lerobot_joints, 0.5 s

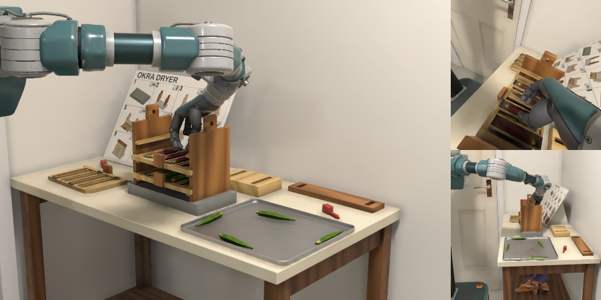R joints 89 39 -105 75 133 -71 -61, 524 -109 925, -32 -4 -95, -1 100 -4, 21, tips 14 29 124, 24 64 125, 7 65 125, -10 40 66, -21 39 59. Torso joints 708. Base. Camera -656 -1294 1342, 72 64 -25, 66 -75 0
{"j1.pos": 88.7, "j2.pos": 39.4, "j3.pos": -105.0, "j4.pos": 75.3, "j5.pos": 133.3, "j6.pos": -71.0, "j7.pos": -61.0, "grip.pos": 22, "thumb_x.pos": 14.4, "thumb_y.pos": 28.8, "thumb_z.pos": 124.3, "index_x.pos": 23.8, "index_y.pos": 64.3, "index_z.pos": 125.2, "middle_x.pos": 6.7, "middle_y.pos": 64.6, "middle_z.pos": 125.5, "ring_x.pos": -9.8, "ring_y.pos": 40.4, "ring_z.pos": 65.6, "little_x.pos": -21.5, "little_y.pos": 39.3, "little_z.pos": 59.1, "t1.pos": 707.9, "forward.pos": 0.0, "left.pos": 0.0, "turn_left.pos": 0.0}

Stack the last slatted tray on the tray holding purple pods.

{"j1.pos": 107.6, "j2.pos": 40.1, "j3.pos": -110.2, "j4.pos": 94.2, "j5.pos": 125.4, "j6.pos": -53.4, "j7.pos": -18.8, "grip.pos": 22, "thumb_x.pos": 14.6, "thumb_y.pos": 28.0, "thumb_z.pos": 124.3, "index_x.pos": 23.8, "index_y.pos": 64.0, "index_z.pos": 125.2, "middle_x.pos": 6.6, "middle_y.pos": 64.7, "middle_z.pos": 125.4, "ring_x.pos": -9.8, "ring_y.pos": 40.7, "ring_z.pos": 65.0, "little_x.pos": -21.6, "little_y.pos": 39.4, "little_z.pos": 59.1, "t1.pos": 707.2, "forward.pos": 0.0, "left.pos": 0.0, "turn_left.pos": 0.0}
